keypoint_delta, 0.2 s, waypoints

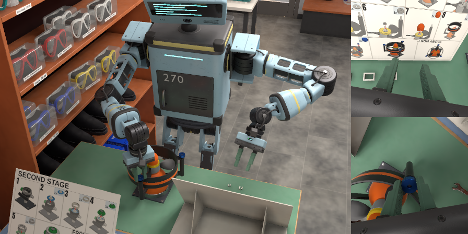R -146 1086 1211, 0 100 -1, -89 0 -46, 24. L 250 1060 1239, -36 74 -57, -85 -1 52, 38. Base. Camera 1259, 0 56 83, 100 1 0

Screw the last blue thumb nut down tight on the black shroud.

R499501499483499481521500522 L500500500 B500500500
